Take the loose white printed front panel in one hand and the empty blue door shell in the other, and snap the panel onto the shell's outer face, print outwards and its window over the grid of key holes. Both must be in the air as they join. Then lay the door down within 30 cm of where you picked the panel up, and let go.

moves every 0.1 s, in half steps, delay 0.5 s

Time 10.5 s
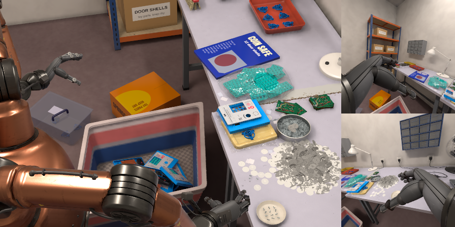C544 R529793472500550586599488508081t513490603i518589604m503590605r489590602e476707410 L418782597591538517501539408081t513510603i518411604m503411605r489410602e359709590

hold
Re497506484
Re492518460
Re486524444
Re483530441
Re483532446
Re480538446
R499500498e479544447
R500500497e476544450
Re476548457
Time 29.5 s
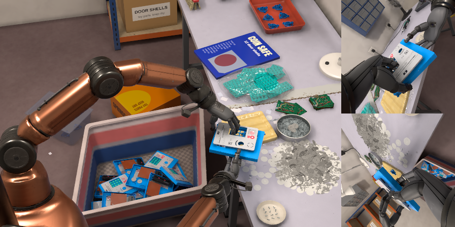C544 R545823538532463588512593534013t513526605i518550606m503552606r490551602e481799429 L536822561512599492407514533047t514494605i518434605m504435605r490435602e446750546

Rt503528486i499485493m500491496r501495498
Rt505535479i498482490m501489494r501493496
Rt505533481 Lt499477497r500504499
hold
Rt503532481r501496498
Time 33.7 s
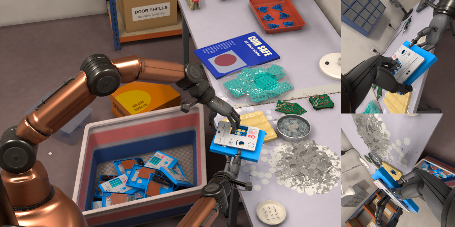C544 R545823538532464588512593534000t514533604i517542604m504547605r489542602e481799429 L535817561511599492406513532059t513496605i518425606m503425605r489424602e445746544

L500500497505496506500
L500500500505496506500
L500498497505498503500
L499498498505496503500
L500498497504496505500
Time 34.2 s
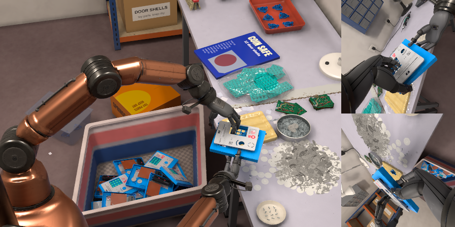C544 R545823538532464588512593534000t514533604i517542604m504547605r489542602e481799429 L535817561507600497405508530059t513496605i518425606m503425605r489424602e445746541

L500500497504498505500
hold
hold
hold
Lt499496500i500504500m500505500r500505500
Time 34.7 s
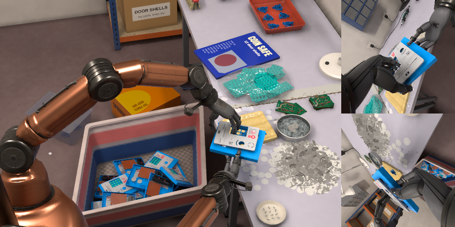C544 R545823538532464588512593534000t514533604i517542604m504547605r489542602e481799429 L535817561503600502404502527059t513496605i518425606m503425605r489424602e447745538

hold
Lt500496500i500504500m500505500r500505500
Lt500496500i500504500m500505500r500505500
Lt500496500i500505500m500505500r500505500
Lt500496500i500505500m500502500r500505500
Lt500496500i500505500m500499500r500505500
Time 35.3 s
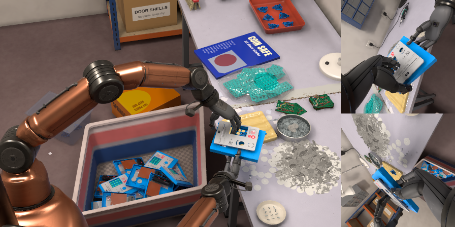C544 R545823538532464588512593534000t514533604i517542604m504547605r489542602e481799429 L535818560501600504404500526054t513494605i518427606m503428605r489427602e447746536

Lt500496500i500505500r500505500
Lt500496500i500501500r500505500
Lt500500499m500501500r500503500
Lt500493499i499505499m500503499r500501500
Lt501486498i499510498m500505499r500502500
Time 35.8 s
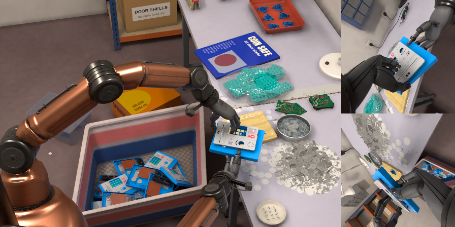C544 R545823538532464588512593534000t514533604i517542604m504547605r489542602e481799429 L535817560501600504404500526043t513489605i518434606m503432606r490435602e447746536

Lt501481497i499512498m500505499r500503499
Lt500483497
Lt500482496i500513498m500506499
hold
hold
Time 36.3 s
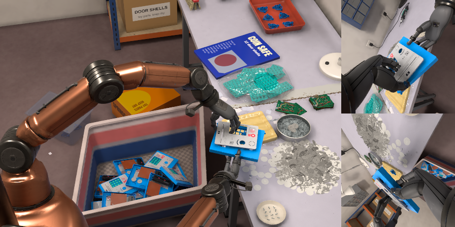C544 R545823538531464588512593534000t514533604i517542604m504547605r489542601e481799429 L535817560501600504404500526039t513486604i518435605m503433605r489438602e447746536

Lt501482496i500509499
hold
Lt500482496
Lm500507499
hold
Lt499482496i500508499
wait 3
L500490500
L500484500
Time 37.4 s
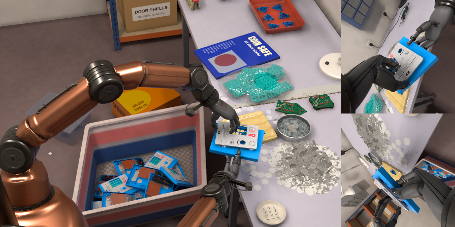C544 R545823538531464588512593534000t514533604i517542604m504547605r489542601e481799429 L535817560501600504404500526037t513484605i518436606m503433606r489438602e447746536

L500486500500504500500
L500490497500508500500t502483496m500504499
L502494499501508502500
L502494499501508502500
L502496499501508502500
L500498500500508500500t499484496
L500504500
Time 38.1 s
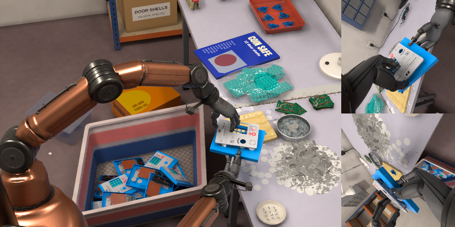C544 R545823538532464588513593534000t514533604i517542604m504547605r489542601e481799429 L535815560501600504404500527035t513484604i518435606m503436605r489438602e447745536

L500508500500502500500
hold
hold
hold
L500500500
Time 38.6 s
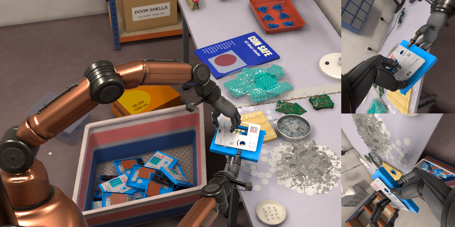C544 R545823538532464588512593534000t514533604i517542604m504547605r489542601e481799429 L536814560500600505406498535035t514483604i518435606m503436605r489438602e448747537

L500500500501502502500
hold
L500500500498502501500
L500500500498502501500
L502500499
L502500499501502502500
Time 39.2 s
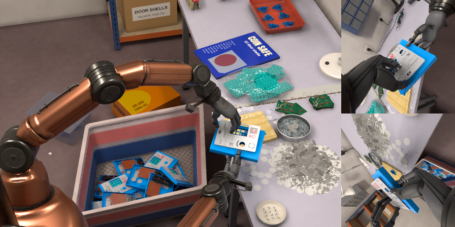C544 R545823538532464588512593534000t514533604i517542604m504547605r489542601e481799429 L536816560500600505407498536035t514483604i518435606m503436605r489438602e448748538

hold
L500500500498502501500
L500498500498502501500
hold
L500500500498500501500
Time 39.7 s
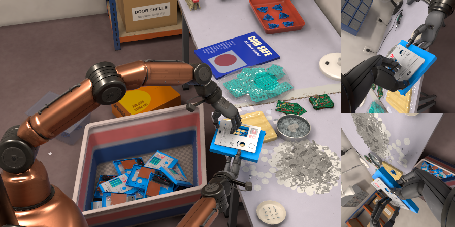C544 R545823538532464588512593534000t514533604i517542604m504547605r489541601e481799429 L536816560499600504407498537035t513483604i518435606m503436605r489438602e449749538

hold
hold
L500500500498500501500
hold
L500500500497500500500
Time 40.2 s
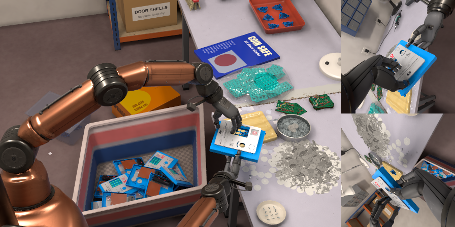C544 R545823538532464588512593534000t514533604i517542604m504547605r489542601e481799429 L536816560498600504408497539035t513483604i518435606m503436605r489438602e449750539

hold
L498500501498500501500
L498502501498500501500
hold
L500500500497500500500
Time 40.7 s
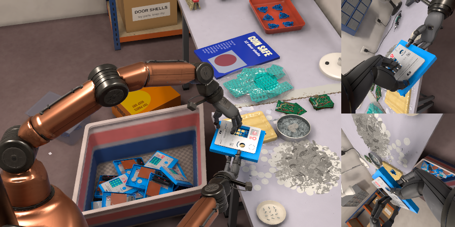C544 R545823538532464588512593534000t514533604i517542604m504547605r489541601e481799429 L537816560497600502408496539035t513483604i518435606m503436605r489438602e450751539

hold
hold
hold
L499498498501500502500
L500500500500500503500
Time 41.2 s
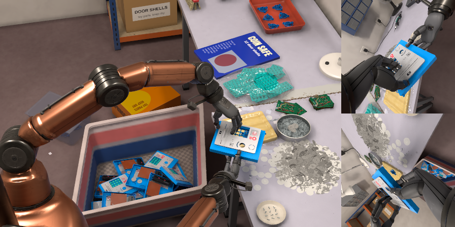C544 R545823538532464588512593534000t514533604i517542604m504547605r489541601e481799429 L537816560497600500408497539035t513483604i518435606m503436605r489438602e450752540

L500500500498500504500
L500502500498500504500
L500502500498500504500
L500500500497500505500
L500500500
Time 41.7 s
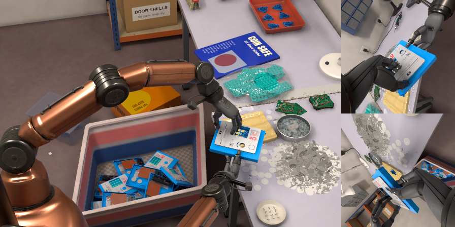C544 R545823538532464588512593534000t514533604i517542604m504547605r489541601e481799429 L537816560496600499408497539035t513483604i518435606m503436605r489438602e450753540

L498502501497498503500
hold
Lt502496499
hold
hold
